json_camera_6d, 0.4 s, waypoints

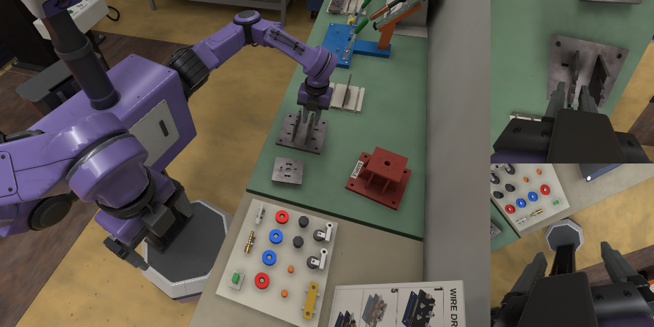R -134 114 466, 7 58 81, -55 70 -45, 94. L 214 -144 937, 7 58 81, -94 -24 26, 26. Base. Camera 767, -7 -58 -81
{"right": {"position": [-0.134, 0.114, 0.466], "rotation": [0.831, 0.415, -0.371, -0.552, 0.701, -0.451], "gripper": 0.094}, "left": {"position": [0.214, -0.144, 0.937], "rotation": [-0.344, 0.778, -0.526, -0.936, -0.240, 0.258], "gripper": 0.026}, "base": [0.000, 0.000, 0.000]}

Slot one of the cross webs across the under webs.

{"right": {"position": [-0.134, 0.114, 0.466], "rotation": [0.831, 0.415, -0.371, -0.552, 0.701, -0.451], "gripper": 0.094}, "left": {"position": [0.222, -0.201, 0.912], "rotation": [-0.348, 0.778, -0.524, -0.935, -0.245, 0.258], "gripper": 0.026}, "base": [0.000, 0.000, -0.001]}
